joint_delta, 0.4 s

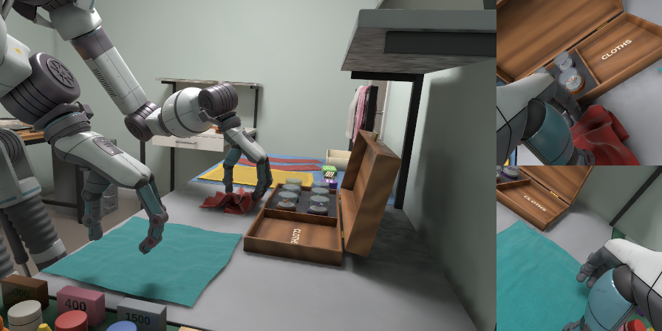R joints 87 79 -120 135 10 -59 97, 433 -330 856, 0 0 -100, 99 -15 0, 75, tips 21 11 153, 30 105 155, 6 106 155. L joints 36 26 -42 110 19 -83 36, 605 57 828, -13 2 -99, -97 18 13, 51, tips 22 -22 154, 30 -93 155, 5 -94 155. Torso joints 541. Camera 648 -844 1096, -3 98 -22, 100 5 6

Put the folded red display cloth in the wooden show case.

Rt500501500i500500500m500500500 L488514507550479498512500t500500500i500500500m500500500
